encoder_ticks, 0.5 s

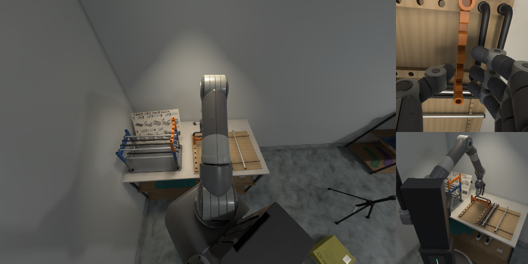R joints 35 55 -1 92 -7 35 -17, 554 -346 189, 5 -2 -100, 88 -48 6, 21, tips 0 -23 176, 30 21 178, 0 21 178, -30 21 179. Torso joints 915. Base. Head -35 50. Camera 4 112 1060, 52 -36 -77, -57 -82 0
2445,2669,2042,3097,1971,2442,1851,21,0,-23,176,30,21,178,0,21,178,-30,21,179,915,0,0,2048,1652,2621

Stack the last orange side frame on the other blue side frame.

2445,2678,2036,3091,1978,2434,1863,20,0,-23,176,30,21,178,0,21,178,-30,21,179,915,0,0,2048,1652,2621
